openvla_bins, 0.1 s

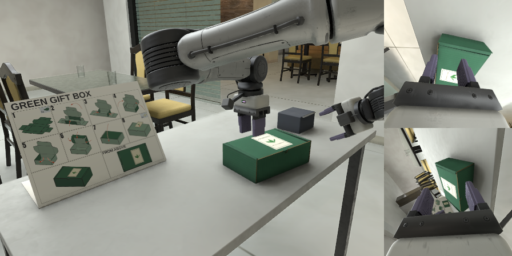R 422 -10 912, -43 30 85, 32 93 -17, 70. L 173 5 872, 8 96 26, -53 -18 83, 44. Base. Camera 458, -3 -94 -33

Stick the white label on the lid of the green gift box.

128 128 128 128 128 128 189 112 127 120 132 127 131 191 128 128 128
